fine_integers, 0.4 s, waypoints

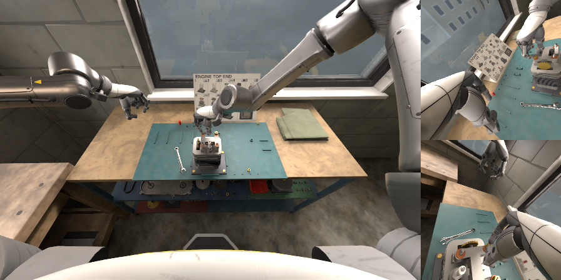R 555 32 219, -3 7 -100, 60 80 4, 0, tips 18 40 123, 19 60 122, 7 49 68, -12 47 60. L 580 286 297, 0 0 -100, -81 58 0, 13, tips 16 -30 123, 18 -72 124, 7 -47 80, -11 -44 71. Base. Head 0 50. Camera 132 -1 670, 64 0 -77, 0 -100 0
55490,3226,21855,-9769,-29367,-840,0,1781,3959,12273,1935,5998,12241,692,4875,6762,-1155,4686,6017,58027,28567,29695,14351,-27899,-32,1347,1619,-2959,12257,1798,-7175,12401,711,-4676,7961,-1093,-4356,7116,0,0,0,-16,8730

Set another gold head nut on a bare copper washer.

55346,3110,21229,-17964,-25464,-885,0,1885,4989,11981,2025,5438,12020,675,4863,6734,-1107,4617,6053,58045,28808,29651,14355,-27899,-16,1287,1632,-2951,12256,1791,-7154,12392,707,-4679,7973,-1091,-4356,7125,0,1,0,-12,8730
